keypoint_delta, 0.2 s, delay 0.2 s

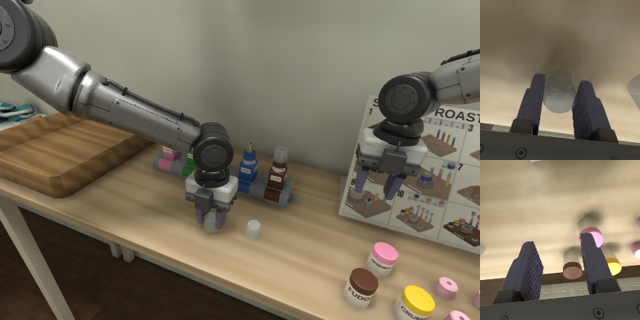R 274 273 390, 0 100 0, 94 0 -33, 42. L -38 391 411, 0 100 0, 94 0 -33, 32. Base. Camera 422, 3 51 86, 100 -6 0

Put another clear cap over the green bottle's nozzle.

R485505500496500501504500498 L498486505495501501504500498 B500500500
